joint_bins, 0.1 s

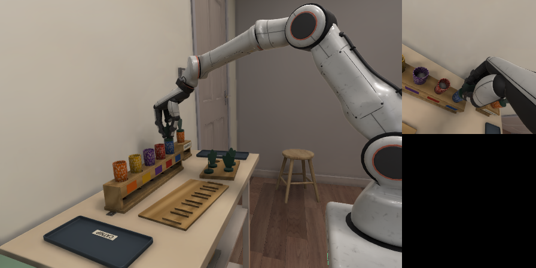R joints 18 27 76 6 49 -42, 773 -162 930, 2 1 -100, 100 2 2, 3, tips 21 53 177, 34 77 178, 9 77 178, -14 61 80, -31 59 72. Torso joints 356. Base. Camera 227 621 1103, 44 -88 -19, -90 -44 -4

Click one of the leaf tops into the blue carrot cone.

128 128 126 127 130 128 41 128 123 128 128 133 128 128 133 128 128 129 130 128 129 130 128 128 128 128
